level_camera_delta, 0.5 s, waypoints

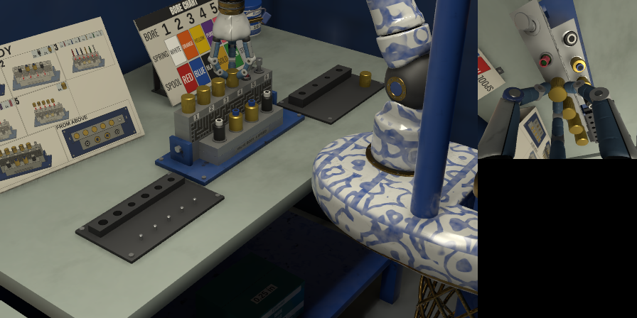R -22 769 1669, -1 100 1, -1 1 -100, 23, tips 0 -20 146, 18 10 146, -16 10 146. Base. Camera 938, 0 52 86, 100 1 0

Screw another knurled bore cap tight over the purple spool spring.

R500499500500624501485t500520490i475485485m524486484 B500500500
